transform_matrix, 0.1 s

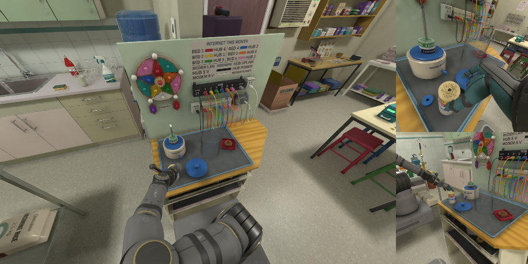R 418 141 124, 50 20 -84, 37 -93 0, 47, tips 12 -1 105, 13 80 106, 5 36 62. Base. Head -18 44. Camera 17 134 766, 68 -22 -69, -31 -95 0
matrix: 0.786 0.365 0.499 0.418 0.309 -0.931 0.195 0.141 0.536 0.001 -0.844 0.124; gripper: 0.047; thumb: 0.012 -0.001 0.105; index: 0.013 0.080 0.106; middle: 0.005 0.036 0.062
base: 0.000 0.000 0.000
head: -0.315 0.768

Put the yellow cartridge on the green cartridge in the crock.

matrix: 0.790 0.365 0.493 0.422 0.308 -0.931 0.197 0.143 0.531 -0.004 -0.848 0.118; gripper: 0.046; middle: 0.005 0.037 0.062
head: -0.313 0.768
